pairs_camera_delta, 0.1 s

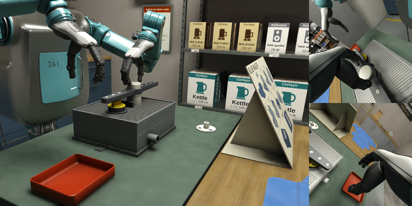R -182 -72 681, -3 96 26, 89 14 -44, 71, tips 15 4 124, 23 90 126, 6 90 125. L -72 -80 901, -3 96 27, 50 -22 84, 59, tips 15 -10 124, 24 -83 125, 6 -84 125. Base. Camera 348, 3 -96 -26

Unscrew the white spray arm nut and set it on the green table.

R: position x=+0 y=+0 z=+0 grip=+1 thumb thumb_x=+0 thumb_y=+0 thumb_z=+0 index index_x=+0 index_y=+0 index_z=+0 middle middle_x=+0 middle_y=+0 middle_z=+0 | L: position x=+0 y=+10 z=+3 thumb thumb_x=+0 thumb_y=+0 thumb_z=+0 index index_x=+0 index_y=+1 index_z=+0 middle middle_x=+0 middle_y=+0 middle_z=+0 | base forward=+0 left=+0 turn_left=+0.0
